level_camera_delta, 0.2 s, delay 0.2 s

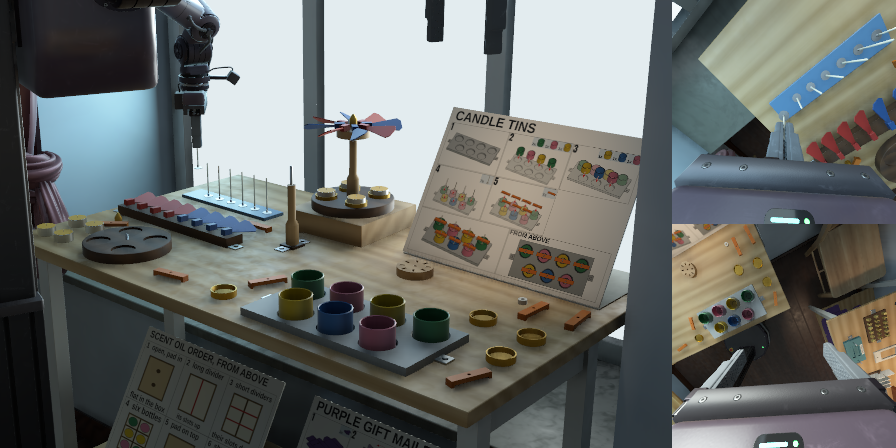R 155 169 1256, 0 100 0, 48 0 -88, 110. L -313 536 2251, 0 100 0, 6 0 -100, 2. Base. Camera 665, 0 31 95, 100 0 0

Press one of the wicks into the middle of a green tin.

R500500500 L539430477499500500498 B500500500
